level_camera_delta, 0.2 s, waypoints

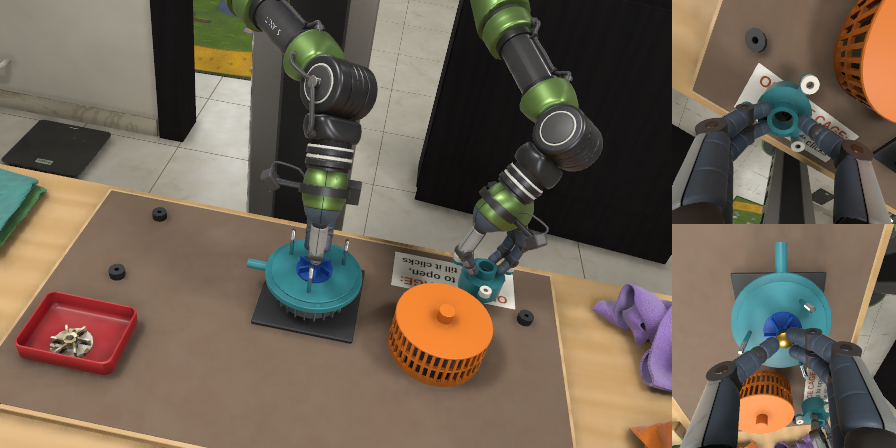R 48 624 665, 1 100 8, 8 -8 99, 8, tips 0 -14 146, 12 11 145, -12 12 146. L 315 668 710, 5 100 2, -93 5 -36, 26, tips 0 22 145, 12 -21 146, -12 -21 146. Base. Camera 740, 8 65 75, 99 -12 0

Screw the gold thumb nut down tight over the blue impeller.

R498505500500567501501t500500500i500502503m500500500 L500500500500500500485t500492497i500508498m500506498 B500500500
